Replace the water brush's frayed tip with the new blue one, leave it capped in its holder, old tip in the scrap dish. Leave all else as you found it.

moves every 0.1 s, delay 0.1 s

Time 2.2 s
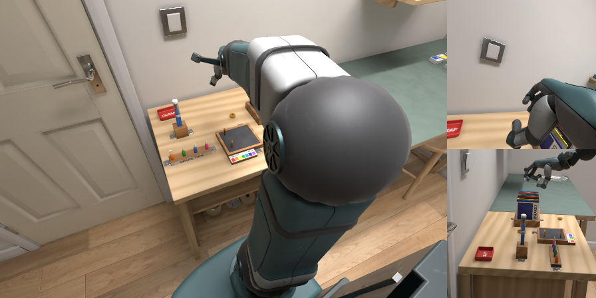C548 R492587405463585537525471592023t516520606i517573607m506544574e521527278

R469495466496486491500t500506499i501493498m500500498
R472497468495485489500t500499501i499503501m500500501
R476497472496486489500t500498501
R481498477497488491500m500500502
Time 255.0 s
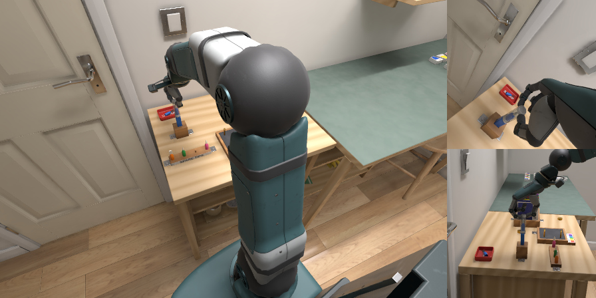C548 R460611400500600500457500590004t513533607i522560609m507545570e511531299

Rt507506496
hold
Rt504498499i498502499
Rt504497499i499504499
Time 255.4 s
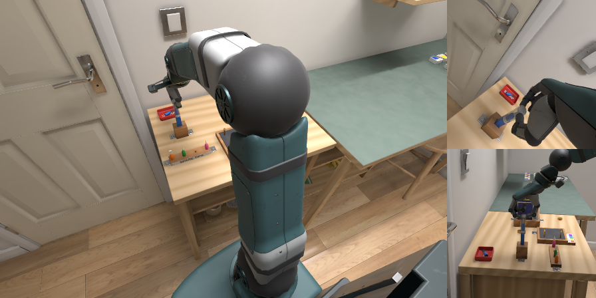C548 R459611400500600501457500590005t516533607i519561609m507545570e511531299

Rt502497500
Rt496498500i504502500
Rt490500500i509499500
Rt488502500i511497500
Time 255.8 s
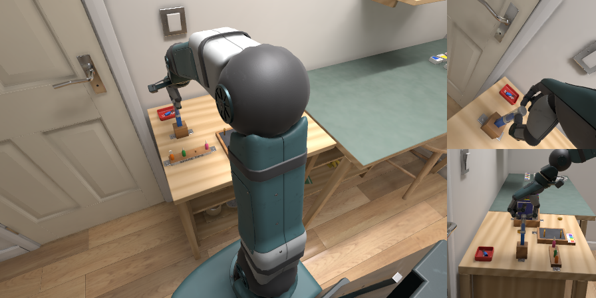C548 R460611400500600500457500590010t517529606i520565608m507545570e511531299

Rt491503500i508496500
Rt497505500i502494500
Rt503508499i497492498
Rt506509498i495491497
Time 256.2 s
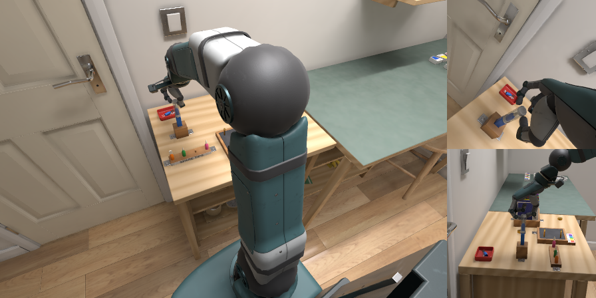C548 R460611400500600500457500590004t507533606i529559608m507545570e511531299

Rt506506499
Rt506505498i496494497
Rt506505498i495495497
Rt507504497i494495496
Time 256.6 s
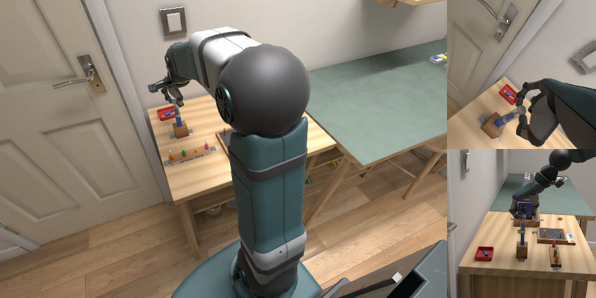C548 R460611400500600500457500590001t509535607i527558608m507545570e511531299

Rt508505497
Rt509505496i495495496
Rt510505496i496494496
Rt511506496
